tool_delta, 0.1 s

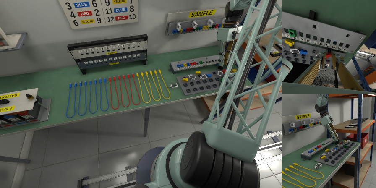R 621 664 717, 15 90 -42, 94 0 33, 25. Base. Camera 1579, 0 84 55, 100 0 0

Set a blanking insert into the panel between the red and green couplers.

R501500515500500499500 B500500500
